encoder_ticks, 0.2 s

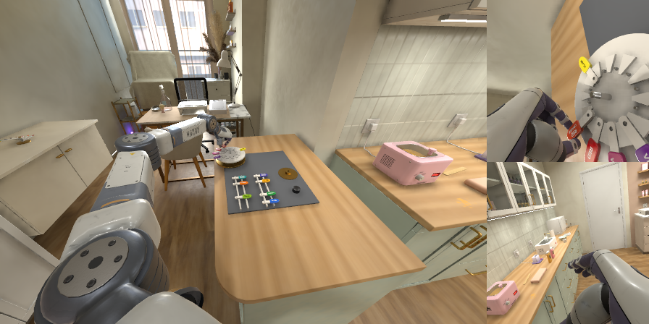R joints 35 87 27 135 -105 88 -79, 406 -349 424, 73 41 -55, 62 -73 28, 96, tips 15 -12 123, 21 106 124, 4 106 125, -13 107 122, -28 104 102. L joints 89 70 -93 55 90 -40 -38, 630 694 64, 13 45 -88, -97 24 -2, 6, tips 15 -32 125, 15 -61 126, 7 -44 68, -10 -41 60, -22 -40 54. Torso joints 623. Base. Head 43 34. Camera 115 60 493, 61 56 -56, 68 -73 0
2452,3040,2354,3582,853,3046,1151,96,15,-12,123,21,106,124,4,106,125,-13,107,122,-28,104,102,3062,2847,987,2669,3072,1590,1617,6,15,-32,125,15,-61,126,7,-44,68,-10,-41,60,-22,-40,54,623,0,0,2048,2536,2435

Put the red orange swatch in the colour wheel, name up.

2452,3040,2354,3582,853,3046,1151,96,15,-12,123,21,106,124,4,106,125,-13,107,122,-28,104,102,3054,2845,988,2668,3075,1597,1616,0,16,-38,123,16,-55,124,7,-44,68,-10,-41,61,-21,-41,54,623,0,0,2048,2535,2435
